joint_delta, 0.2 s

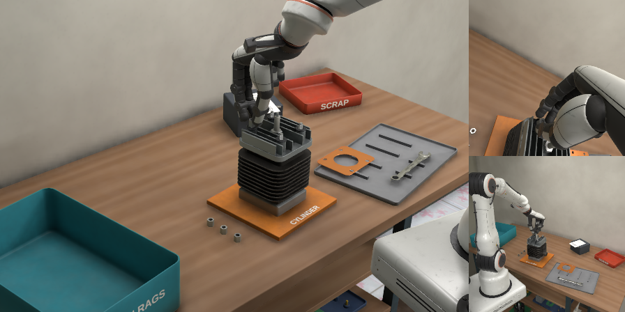R joints -31 -4 125 -45 35 48, 528 226 215, 1 1 -100, 100 2 1, 7, tips 21 51 177, 34 80 179, 9 79 178, -14 60 80, -31 59 72. Torso joints 508. Base. Camera -661 964 904, 75 -44 -49, -49 -87 2

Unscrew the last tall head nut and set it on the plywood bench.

R473512480429581609509t500497500i500505500m500506499r500498506l501498505 B500500500
